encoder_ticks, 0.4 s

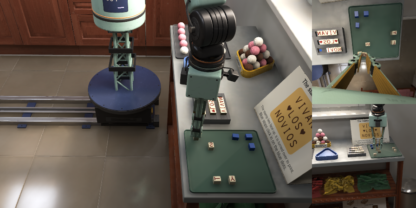R joints -19 64 69 0 46 -59, 958 325 77, 1 0 -100, 98 -20 1, 19. Torso joints 231. Base. Camera 1583 189 751, -73 1 -68, 0 100 1
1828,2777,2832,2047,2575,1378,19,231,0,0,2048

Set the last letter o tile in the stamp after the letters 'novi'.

1799,2715,2982,2050,2494,1795,10,231,0,0,2048
